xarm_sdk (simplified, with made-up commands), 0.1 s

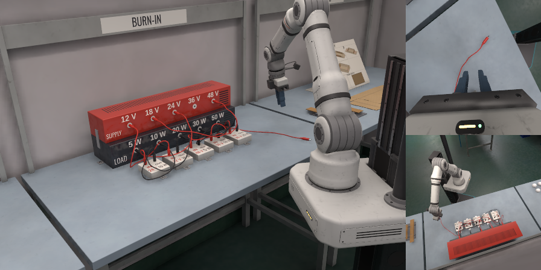R 64 -552 165, -18 -1 -98, -9 100 1, 23. Base. Camera 547 1020 708, -8 -92 -39, -99 10 -4
arm.set_servo_cartesian([64.0, -551.7, 165.5, 179.5, -10.5, -174.6])
arm.set_gripper_position(176)
base.move(0.0, 0.0, 0.0)

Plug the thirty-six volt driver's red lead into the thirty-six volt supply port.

arm.set_servo_cartesian([27.0, -538.4, 148.2, 179.2, -14.0, -192.1])
base.move(0.2, 0.0, 0.0)
